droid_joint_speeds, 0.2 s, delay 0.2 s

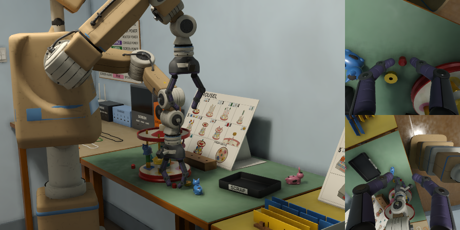R joints 135 6 -119 99 -60 40 5, 370 -110 1111, 0 0 -100, -100 4 0, 37, tips 0 -27 145, 0 27 146. L joints 83 0 -121 74 -58 1 116, 382 100 797, 0 0 -100, -64 76 0, 29, tips 0 23 146, 0 -23 146. Torso joints 550. Base. Camera -39 -1503 1356, 25 95 -18, 96 -26 -3

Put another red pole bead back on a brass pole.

[0.00, 0.00, 0.00, 0.00, 0.00, 0.00, 0.00, 0.70, 0.000, 0.000, 0.000, 0.000, 0.000, 0.000, 0.00, 0.00, 0.00, 0.00, 0.00, 0.00, 0.00, 0.87, 0.000, -0.017, 0.000, 0.000, 0.014, 0.000, 0.000, 0.000, 0.000, 0.00]
